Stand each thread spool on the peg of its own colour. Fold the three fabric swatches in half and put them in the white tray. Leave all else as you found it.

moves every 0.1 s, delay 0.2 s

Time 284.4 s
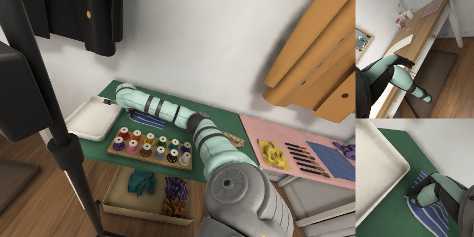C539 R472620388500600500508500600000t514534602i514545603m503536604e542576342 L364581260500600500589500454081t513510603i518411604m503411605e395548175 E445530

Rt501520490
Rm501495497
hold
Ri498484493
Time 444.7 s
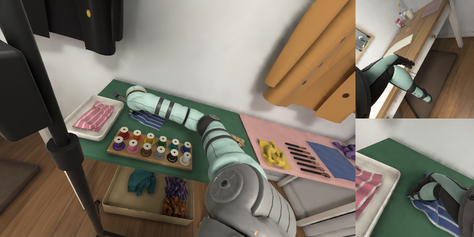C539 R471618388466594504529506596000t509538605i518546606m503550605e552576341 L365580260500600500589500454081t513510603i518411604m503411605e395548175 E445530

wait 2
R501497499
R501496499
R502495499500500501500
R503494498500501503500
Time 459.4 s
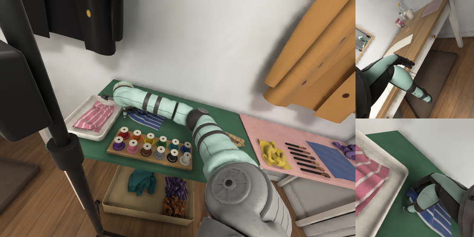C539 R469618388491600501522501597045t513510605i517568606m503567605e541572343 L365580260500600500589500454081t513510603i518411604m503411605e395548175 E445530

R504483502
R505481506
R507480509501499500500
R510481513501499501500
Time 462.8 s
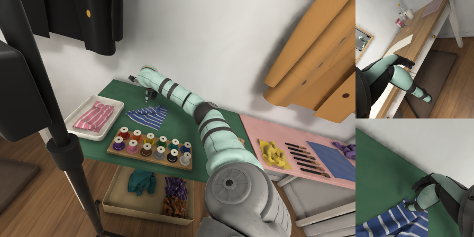C539 R491608412492600502545502589038t513514604i517565605m503565605e545565344 L365580260500600500589500454081t513510603i518411604m503411605e395548175 E445530

R502507496500513498500
R502507497499511498500
R501506498499508498500
R501506498500505499500
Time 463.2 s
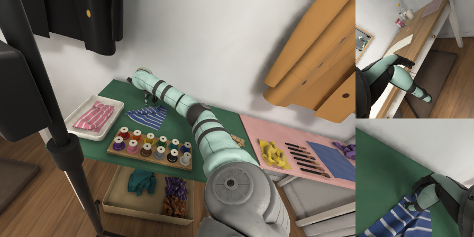C539 R492613411496600502562501579038t513514604i517565605m503565605e539568344 L365580260500600500589500454081t513510603i518411604m503411605e395548175 E445530

R501504498
R502503498500500500500
R501502498
R501501498
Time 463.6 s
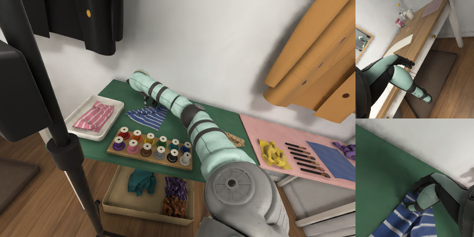C539 R492616411498600502568500573038t513514604i517565605m503565605e535569343 L365580260500600500589500454081t513510603i518411604m503411605e395548175 E445530

R501500498
hold
hold
hold
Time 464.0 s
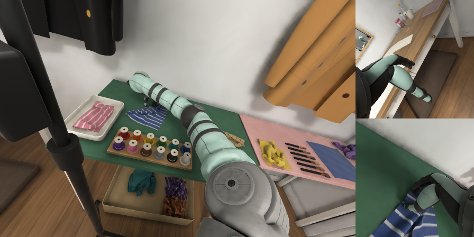C539 R493618411498600501568500573038t513514604i517565605m503565605e535570343 L365580260500600500589500454081t513510603i518411604m503411605e395548175 E445530

hold
R501499499
R501500499
R500501498
R500501498
R501501498
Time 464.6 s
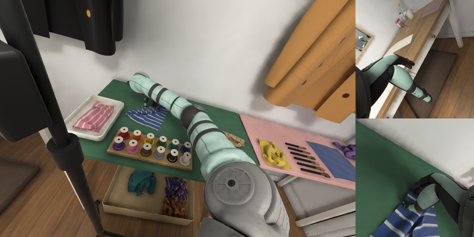C539 R493618411498600501568500573038t513514604i517565605m503565605e535570343 L365580260500600500589500454081t513510603i518411604m503411605e395548175 E445530

R501501498
R501501498
Rt499499500
R501502499m501501500
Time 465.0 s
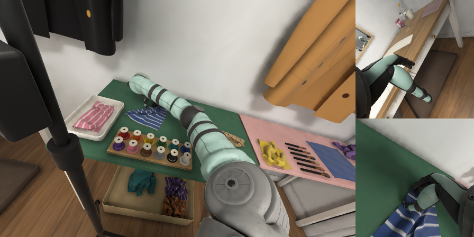C539 R492619411498600502568500573038t513514604i517565605m503565605e535570343 L365580259500600500589500454081t513510603i518411604m503411605e395548175 E445530

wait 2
R500502498t499502500i500498500m500498500
Rt499504500i500495500m500496500
R500501497t500504500
R499502497t500504500i500495500m500495500
R499502497t500504500i500496500m500496500
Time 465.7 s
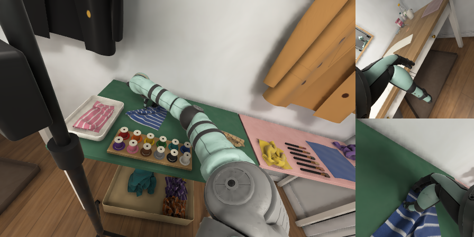C539 R492619411498600501568501573035t513515604i517562605m504563605e534571343 L365581260500600500589500454081t513510603i518411604m503411605e395548175 E445530

Rt500504500i500496500m500496500
R500501497i500496500m500496500
R500502497t500504500i500496500m500496500
R500502497i500496500m500496500
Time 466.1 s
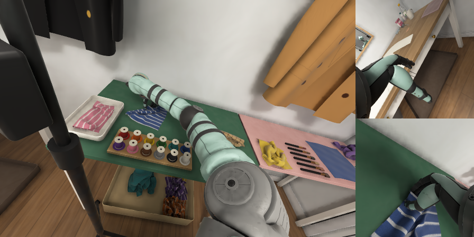C539 R492619410498600501568501573028t513518604i517558605m504559605e534571343 L365580260500600500589500454081t513510603i518411604m503411605e395548175 E445530

R499502497t500504500i500495500m500496500
Ri500495500m500496500
R500501497t500503500i500495500m500495500
R500502497t500504500i500495500
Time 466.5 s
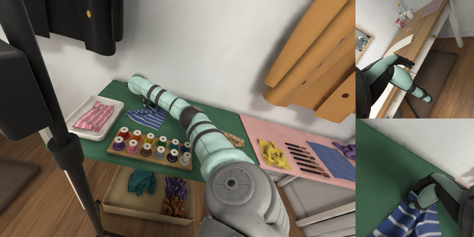C539 R491619410498600501568501573019t513522604i517552605m504554605e534571343 L365580260500600500589500454081t513510603i518411604m503411605e395548175 E445530

R500502497i500495500m500495500
R499502497t499504500i500495500m500495500
R500501498t499504500i500494500m500495500
Rt499504500i500493499m500495500
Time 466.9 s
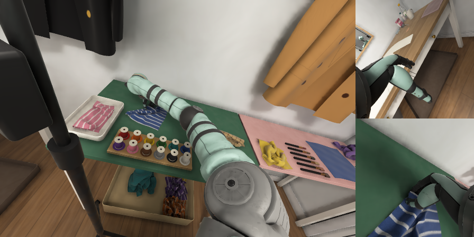C539 R491619409498600502568501573012t513525604i517548606m504550605e534571343 L365580260500600500589500454081t513510603i518411604m503411605e395548175 E445530

R500502498t499505500i500492498m500495500
Rt500506500i500492498m500495500
R501502499m500495500
Rt500501500m500495500
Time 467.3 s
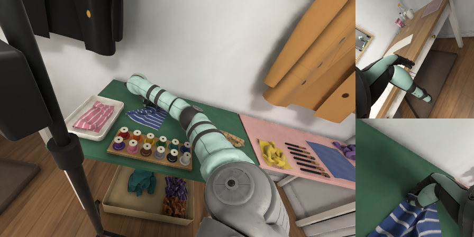C539 R490619409498600502568500573002t513528605i518542605m504544605e534571343 L365580260500600500589500454081t513510603i518411604m503411605e395548175 E445530

Rt501510497i499494498m500497498
Rt502518494i498489496m500495497
R501499499t503525490i498486493m500494495
R501500499m500494496
R501501499500499500500
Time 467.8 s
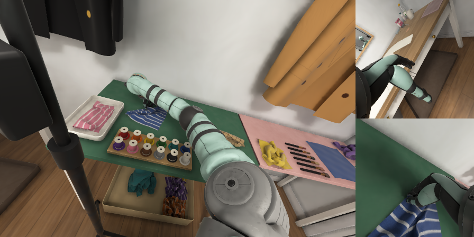C539 R490619409497600501568501573000t512528605i518540605m504540605e534571343 L365580260500600500589500454081t513510603i518411604m503411605e395548175 E445530

R501499499500498500500
R501497500500498500500
R500494500500497500500
R499491500501496500500
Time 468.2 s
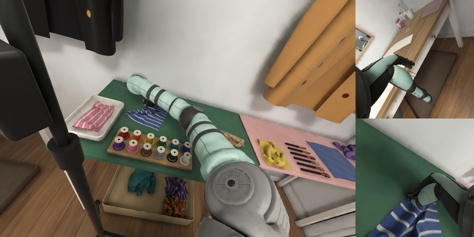C539 R490619409498600501567501575000t512530605i518540605m502539604e535571343 L365580260500600500589500454081t513510603i518411604m503411605e395548175 E445530

R498489500501495500500
R497487501500495500500
R496487502500494500500
R495487503500494501500
